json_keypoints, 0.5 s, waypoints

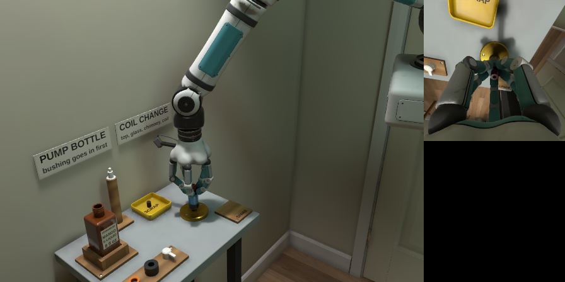R 604 223 82, 0 0 -100, -82 -58 0, 21, tips 0 -18 146, 18 -6 146, 11 16 146, -11 15 146, -18 -7 146. Camera 169 1004 641, 39 -82 -43, -91 -42 -3
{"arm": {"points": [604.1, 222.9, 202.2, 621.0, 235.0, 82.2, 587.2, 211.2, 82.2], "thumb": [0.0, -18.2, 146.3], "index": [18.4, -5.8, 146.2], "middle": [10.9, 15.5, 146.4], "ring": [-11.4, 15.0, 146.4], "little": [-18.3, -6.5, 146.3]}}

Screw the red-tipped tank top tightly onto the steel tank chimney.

{"arm": {"points": [604.0, 223.0, 201.1, 618.1, 241.7, 81.1, 589.8, 204.3, 81.1], "thumb": [0.0, -21.8, 146.5], "index": [21.0, -7.2, 146.6], "middle": [12.8, 17.8, 146.9], "ring": [-13.4, 17.4, 147.0], "little": [-20.5, -7.7, 146.1]}}
